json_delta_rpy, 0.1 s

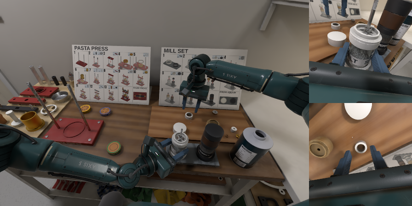R 518 -298 77, -1 0 -100, 63 77 0, 45. L 363 -182 55, 34 -92 -18, -94 -35 0, 51. Base. Camera 112 -22 494, 74 -20 -64, -26 -97 0

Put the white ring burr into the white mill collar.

{"right": {"position": {"x": 1.5, "y": -1.5, "z": -4.4}, "rotation": {"roll": -0.2, "pitch": -0.3, "yaw": 0.8}, "grip": 0.44}, "left": {"grip": 0.38}}
